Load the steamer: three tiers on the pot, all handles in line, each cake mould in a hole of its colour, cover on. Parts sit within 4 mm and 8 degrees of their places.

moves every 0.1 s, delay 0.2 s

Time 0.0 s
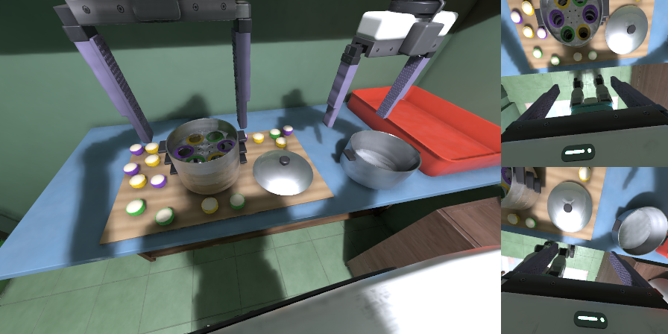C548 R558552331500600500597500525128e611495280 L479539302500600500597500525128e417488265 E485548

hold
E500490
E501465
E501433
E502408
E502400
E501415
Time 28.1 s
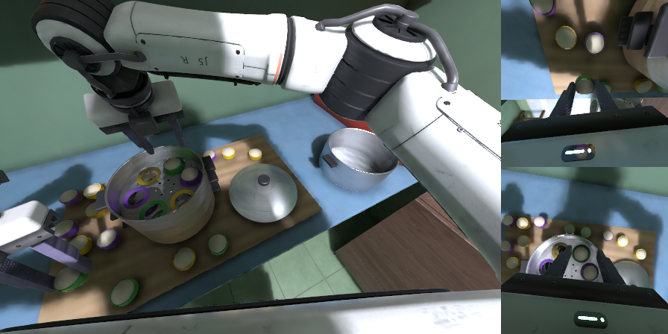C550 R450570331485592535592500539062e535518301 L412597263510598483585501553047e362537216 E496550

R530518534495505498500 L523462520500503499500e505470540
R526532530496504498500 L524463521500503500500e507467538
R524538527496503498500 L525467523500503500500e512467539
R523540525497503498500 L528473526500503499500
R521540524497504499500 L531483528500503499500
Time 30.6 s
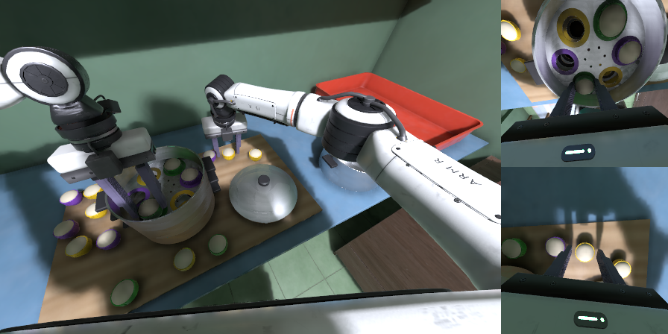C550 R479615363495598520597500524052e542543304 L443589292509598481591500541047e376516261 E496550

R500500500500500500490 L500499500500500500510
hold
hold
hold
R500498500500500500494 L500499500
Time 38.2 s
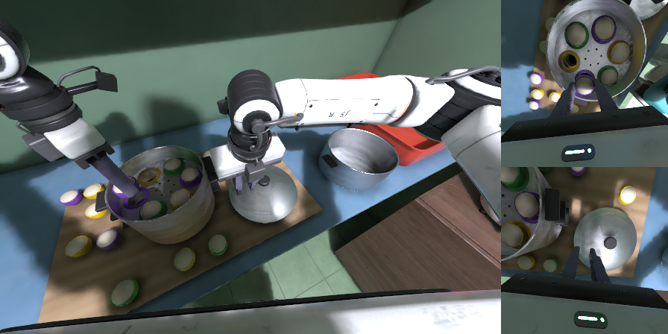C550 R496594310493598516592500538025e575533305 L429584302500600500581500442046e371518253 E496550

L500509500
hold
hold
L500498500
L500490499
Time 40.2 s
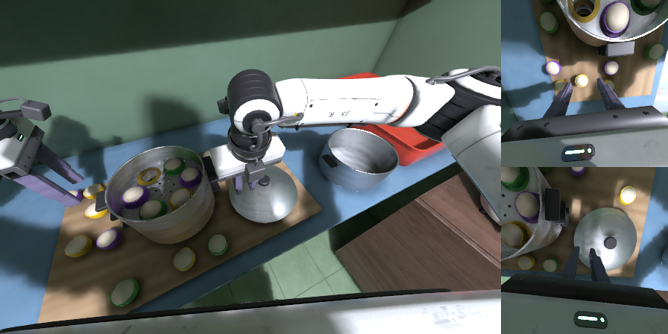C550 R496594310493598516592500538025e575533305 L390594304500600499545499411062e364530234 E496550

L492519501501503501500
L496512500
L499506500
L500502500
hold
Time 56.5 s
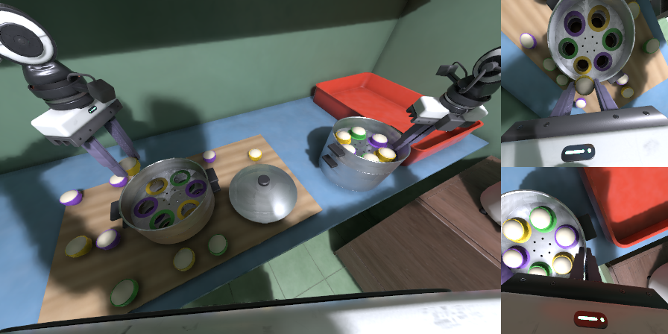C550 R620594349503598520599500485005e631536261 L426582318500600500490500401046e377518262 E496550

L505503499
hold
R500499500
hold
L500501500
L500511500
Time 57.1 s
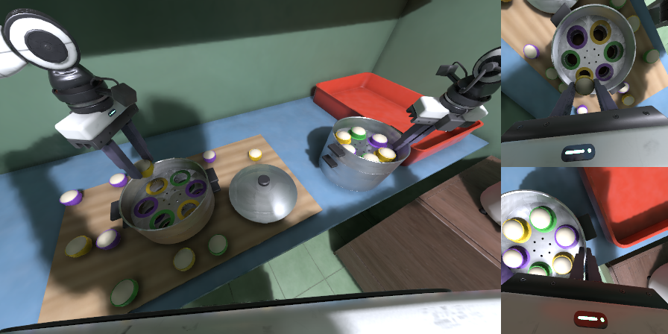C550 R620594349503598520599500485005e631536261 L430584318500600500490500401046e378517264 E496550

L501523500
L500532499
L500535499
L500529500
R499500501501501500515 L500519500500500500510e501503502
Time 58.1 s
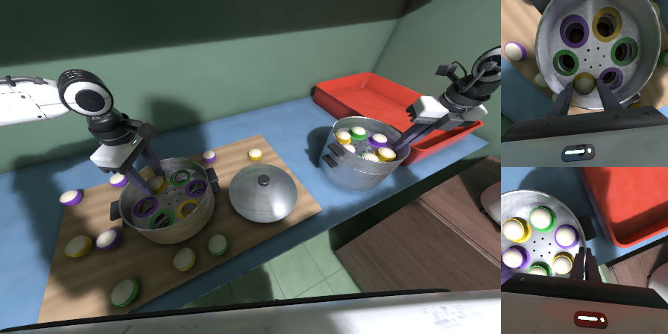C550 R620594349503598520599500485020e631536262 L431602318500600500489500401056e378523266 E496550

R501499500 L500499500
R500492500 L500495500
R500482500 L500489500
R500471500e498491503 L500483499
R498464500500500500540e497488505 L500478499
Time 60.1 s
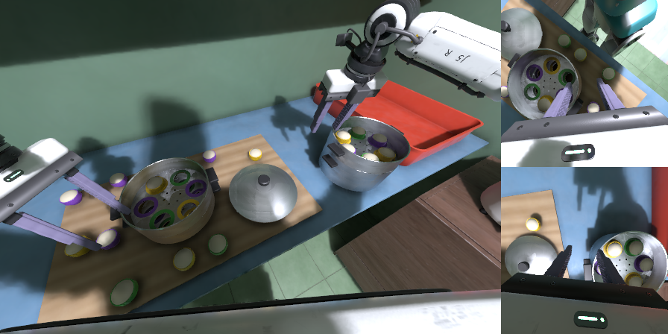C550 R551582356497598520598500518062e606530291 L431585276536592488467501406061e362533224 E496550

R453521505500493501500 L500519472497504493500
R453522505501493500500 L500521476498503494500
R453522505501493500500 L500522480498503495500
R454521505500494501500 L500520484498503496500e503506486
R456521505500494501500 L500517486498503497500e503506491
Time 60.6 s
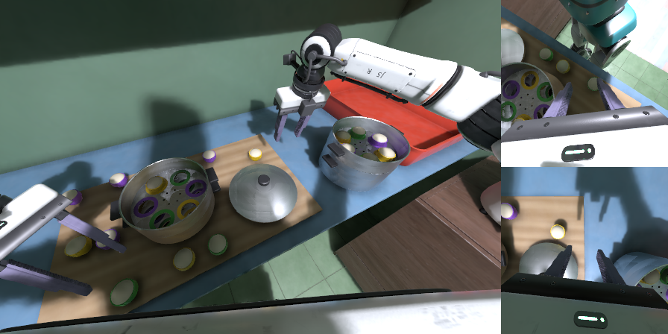C550 R525593359494598519595499531062e589535302 L431595261546586480460501409061e363538209 E496550

R462518504501494500500 L500514489498502498500
R469515503501495500500 L500512492499501499500
R478511502501497501500 L500509495
R486506502501498501500 L500505497
R493503501 L500502499500500500500
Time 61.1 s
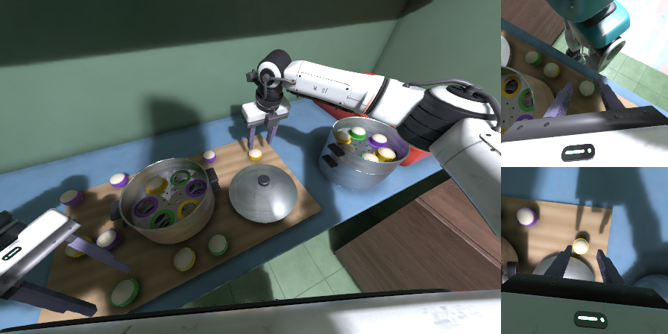C550 R506603361492598519592500540062e573539306 L431603256549584476457500410061e364539205 E496550

hold
hold
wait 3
R501500500
hold
hold
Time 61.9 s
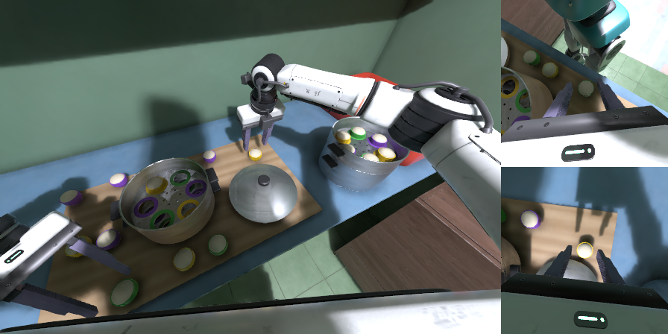C550 R504604362491598519591500541062e572539306 L431604255549584476457500410061e364539205 E496550

hold
L499508500
L499516500
L500520499
L500522500500500500490
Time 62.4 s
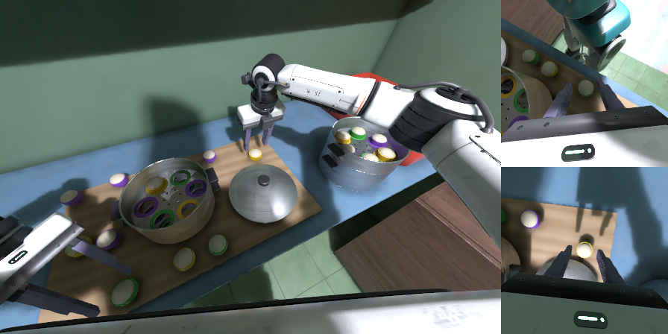C550 R504604362491598519591500541062e572539306 L431607255549584476457500410061e364539205 E496550

L500518500
L500512500
L500506500
hold
hold
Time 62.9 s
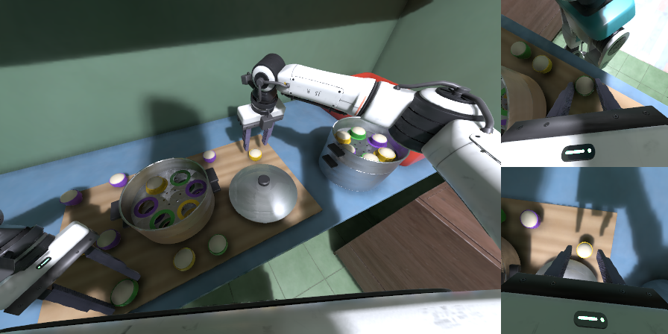C550 R504604362491598519591500541062e572539306 L431615255549584476456500410051e363538208 E496550

L500500500500500500490
hold
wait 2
L500498500500500500495
L500489502500499500500
L501478506500496500500
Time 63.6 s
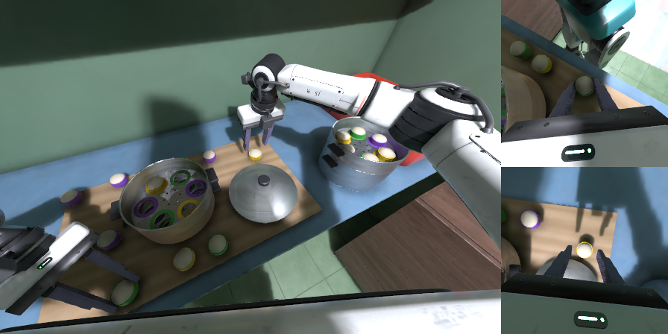C550 R504604362491598519591500541062e572539306 L431615255549584476456500410046e363538208 E496550

L504468514500491500500
L505461522500486499500
L506460526500484499500
L506463528500482499500
L507467529499482499500
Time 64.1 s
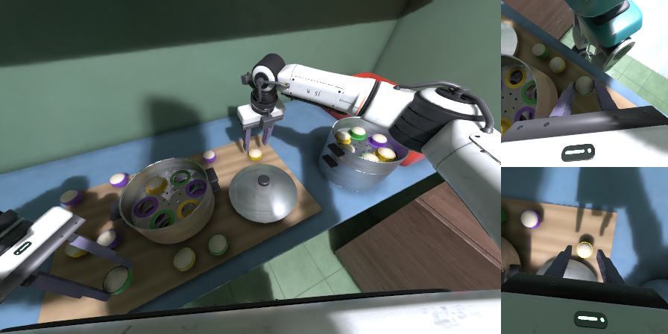C550 R504604362491598519591500541062e572539306 L432599263552584485472500404046e364539206 E496550

L507472530500482499500
L507481530500482500500
L506490529500481500500
L506496529500481500500
L506498529501482500500
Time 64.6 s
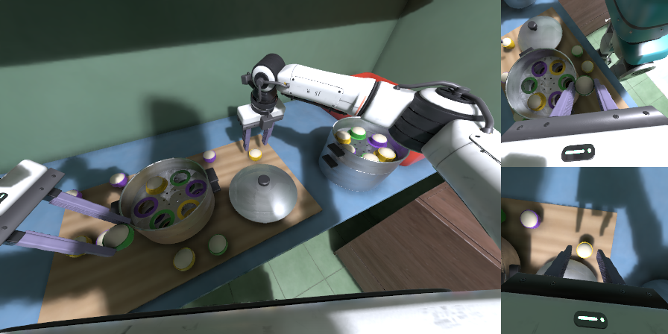C550 R504604362491598519591500541062e572539306 L436585279554584503506500400046e363537212 E496550

L506499529501482500500
L506499529501481500500
L506499529500481500500
L506499528500482500500
L506500529501482500500
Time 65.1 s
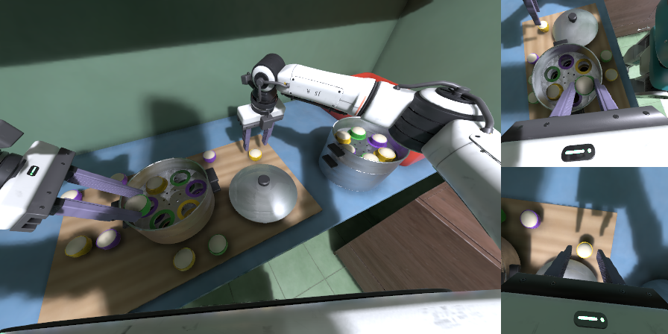C550 R504604362491598519591500541062e572539306 L440584295549584522541500409046e362534221 E496550

L506500529501481500500e502492521
L506499528500481500500e503489524
L505499528500481500500e504489526
L505500529500482500500e506491529
L505500528501482500500e508489529
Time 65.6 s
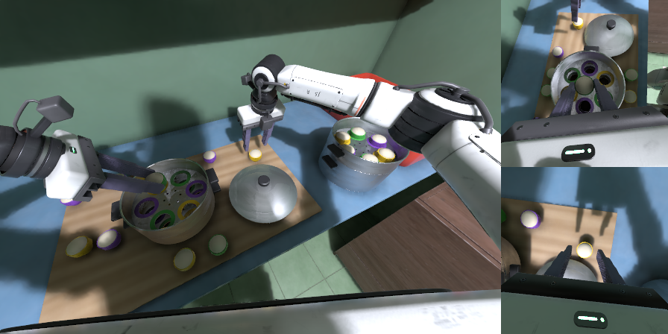C550 R504604362491598519591500541062e572540306 L443584311538584538570500429046e364530234 E496550

L505499524501484500500e508491526
L504498520501487500500e508492522
L503500515500490499500e507494517
L502500510500493499500e505496511
L501500504500497500500e503498506
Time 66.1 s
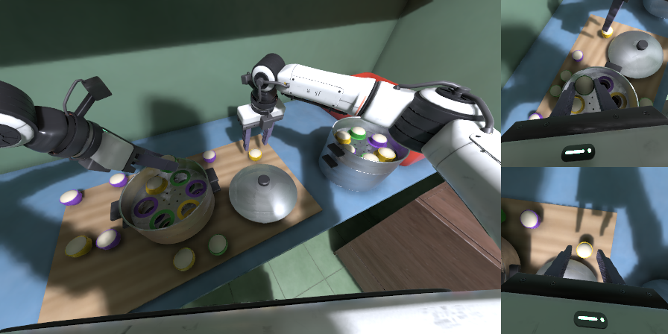C550 R504604362491598519591500541062e572539306 L446583324526584548588500452046e368525248 E496550

Le501501502
hold
hold
R500508500 L500511500
R501516500 L500524500
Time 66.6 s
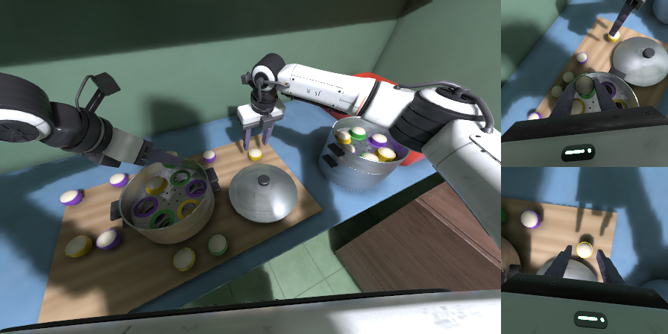C550 R504603362491598519591500541062e572539306 L446583326524584549590500456046e369525250 E496550

R501521500 L500533499
R501521501500500500490 L499535499
R500518500 L500529499
R500512500 L500519500
R500506500 L500509500
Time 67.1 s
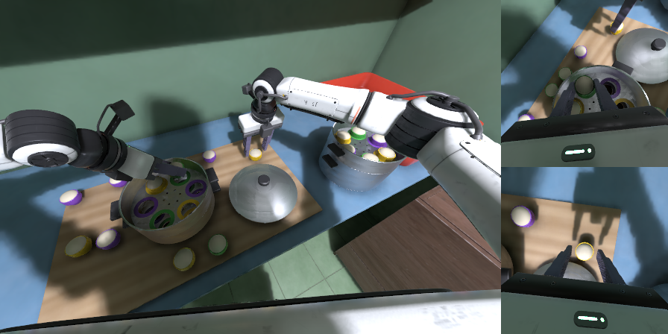C550 R505613362491598519591500541062e571544306 L446598326524584549590500456046e368530251 E496550

hold
hold
R500500500500500500490 L500500500500500500511
hold
hold
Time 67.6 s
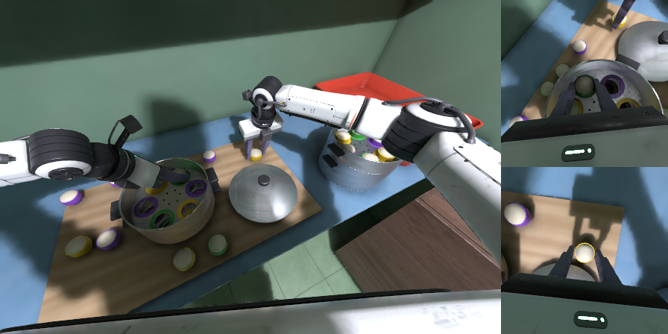C550 R504615362491598519591500541047e571545305 L446602326524584549590500456046e369531251 E496550

hold
R500500500500500500494
hold
R499498499 L500498500
R498490497 L500490500
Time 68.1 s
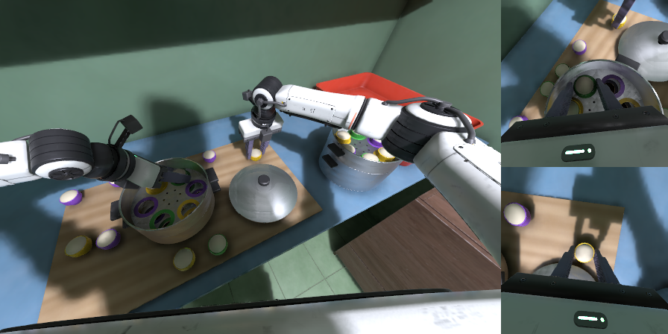C550 R504615362491598519591500541047e571545305 L446602326524584549590500456057e369531251 E496550

R495480493500498500500 L499480500
R487473482500496500500 L498469500e500487496
R479470472500493500500 L494462501498500501505e499484495
R474472466500492500500 L479468502494502503500e499487493
R473474463499491500500 L463479503490503505500
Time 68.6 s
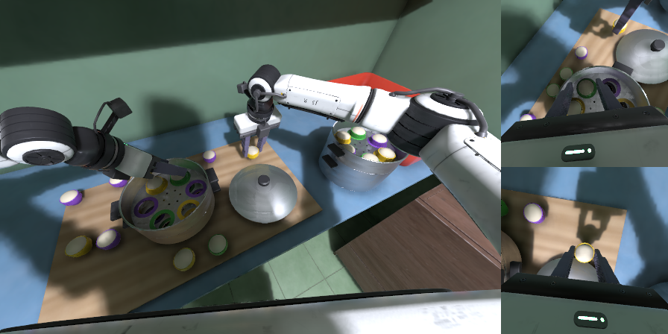C550 R499604354490598519588500547047e572540306 L444589326523584548590500456057e368527249 E496550

R472475461499490499500 L454490504488504506500
R471475461499491499500 L451498504487505507500
R471476461499491500500 L450502505487505507500
R471477461499490500500 L450505505488504508500
R471481460499490500500 L454515504489504508500e505497511
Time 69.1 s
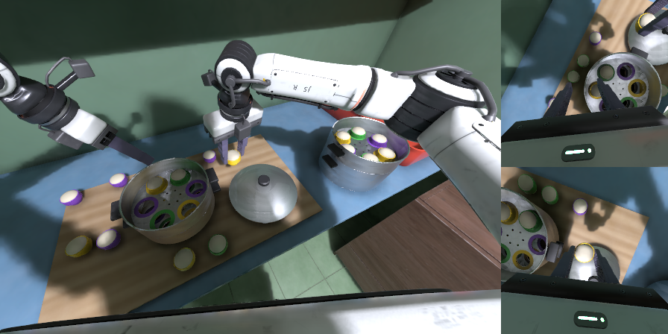C550 R483590333488598517579499561047e564533307 L420583328517595527586499449062e368525248 E496550

R470487459500490500500 L457525504490503507500e505500512
R469492458500490501500 L460530504491503507500e505504513
R469497459499490501500 L464531503492503507500e506505515
R473499464499491500500 L470527503493502506500e506504513
R478499470500493500500 L475522503495502505500
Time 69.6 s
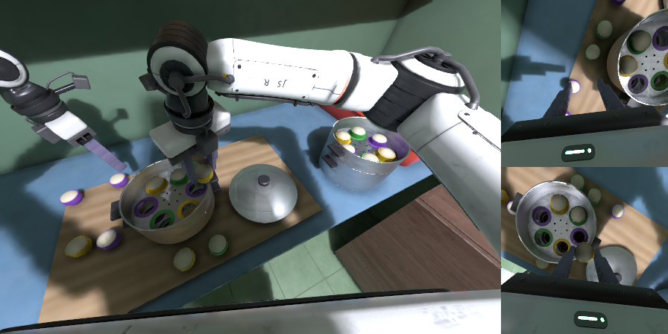C550 R466584310484598514566500575047e551529306 L397596331506600507582499443062e371525254 E496550

R484500478500495500500 L482515502497502504500
R490500486500496501500 L489510501498501503500
R496500493 L495505500
R499500498
hold
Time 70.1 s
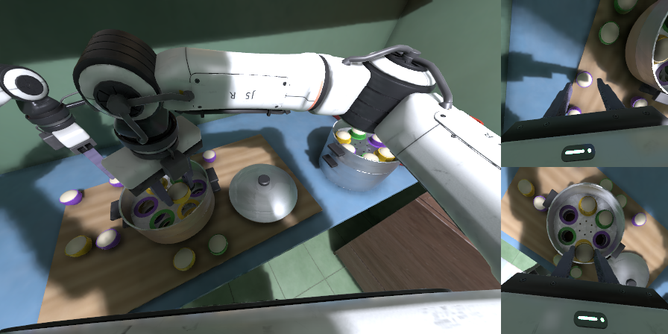C550 R458583299483598513559500581047e543528305 L388604331500600500581500441062e372527258 E496550

hold
R500512501 L500507500
R500524501 L500515500
R500532501 L500521500
R500535500 L500522501500500500490
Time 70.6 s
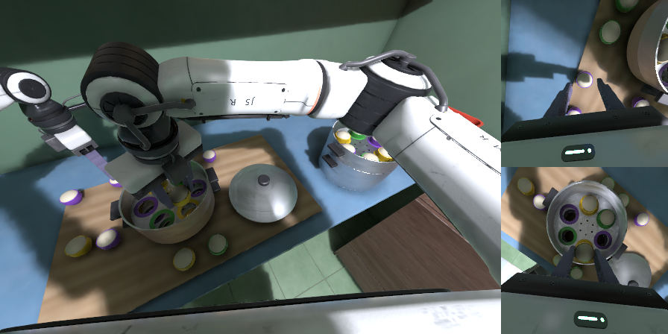C550 R458588300483598512559500581047e543531305 L388607331500600500581500441062e372528258 E496550

R500528500500500500500 L500518500
R500518500 L500512500
R500509500 L500506500
hold
hold
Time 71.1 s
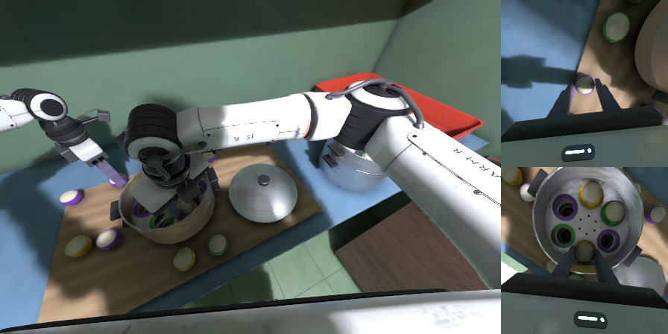C550 R458601300483598512559500581047e543537305 L388615331500600500581500441052e373531259 E496550

R500500500500500500510 L500500500500500500490
hold
hold
hold
L500500500500500500494
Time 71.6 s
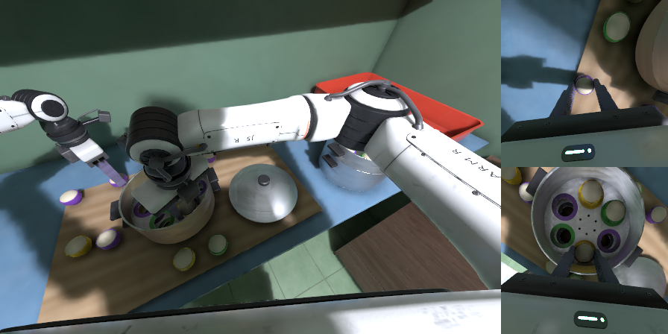C550 R458602300483598512559500581057e543537305 L388615331500600500581500441047e373531259 E496550

hold
R500498500 L500498499
R500489500 L502491498
R501478501 L504482497
R506468508500502500500 L511472492e498487495
R511464517499505499468 L519467486
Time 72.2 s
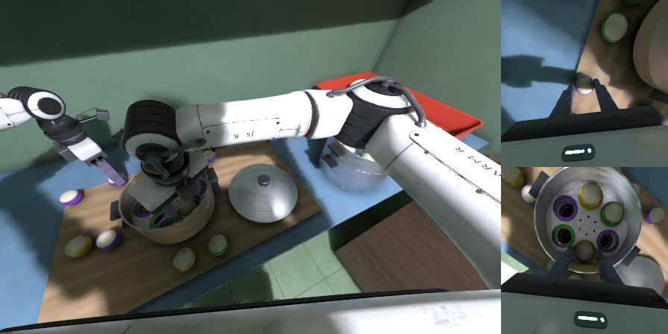C550 R458597300483598513559500581057e544534305 L389611331500600501581500441046e372530258 E496550

R520475530499509499500 L525465482
R526489540500513499500 L527466480
R529498546500514499500 L529467479
R530502546499514499500 L531469477
R530506545499514499500 L533473476
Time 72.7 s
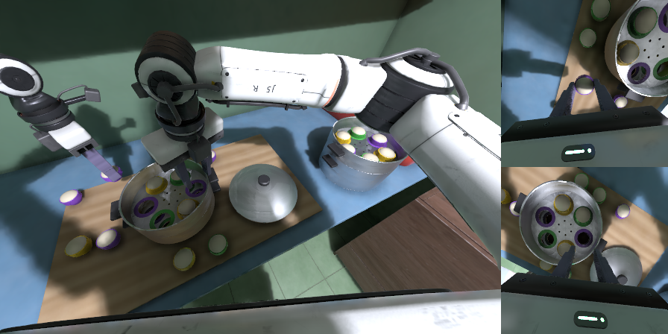C550 R470586317487598514573500569025e553529306 L402593321500600501581501441046e370524252 E496550

R529508545500514500500 L534478475
R529511545500513500500 L535485474e502490500
R528513543500512499500 L536492474
R524512537500511499500 L531498477
R519510530500509500500 L524501482
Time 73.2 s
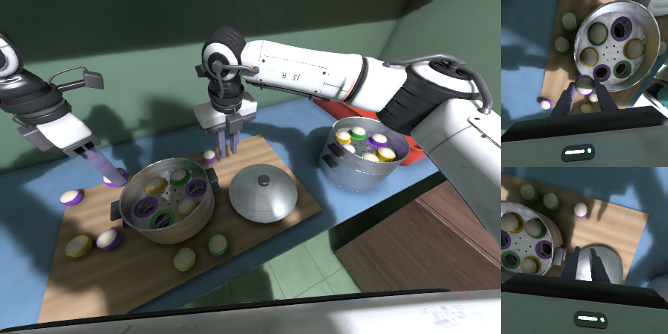C550 R486591342491598515588500548025e562532307 L421582307499600501581501441046e370519251 E496550

R514507522501507500500 L516503489
R509505514501505499500 L510504494
R504502507 L504503497
hold
hold
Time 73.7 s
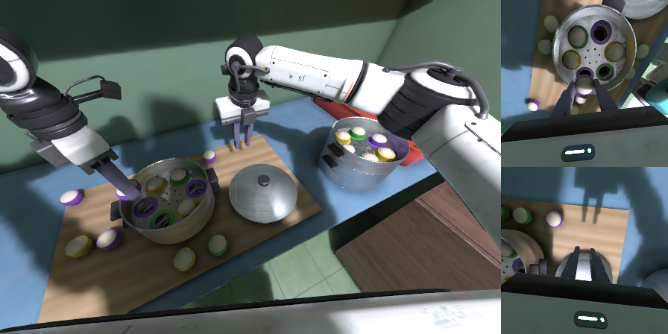C550 R493595353494599516593500537025e563533307 L429584301500600500581500441046e371519253 E496550

hold
L500512500
L500524501
L500532501
L500535501e500508503
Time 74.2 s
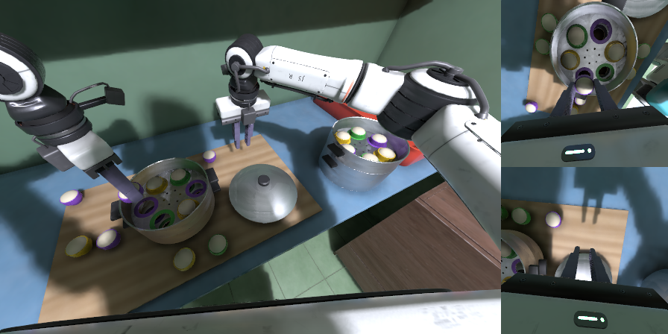C550 R493594353494599516593500538025e563533307 L429589301500600500581500441046e371521254 E496550

L500529500
L500518500500500500510
L500509500
hold
hold
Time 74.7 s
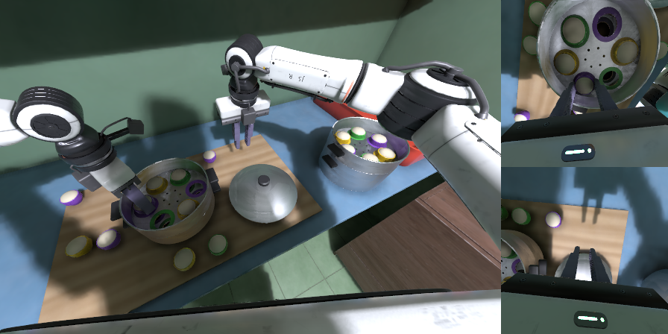C550 R493594353494599516593499538025e563533307 L429602301500600500581500441046e371524255 E496550

hold
hold
L500498500
L500490500
L500479499500500500505
L499466499
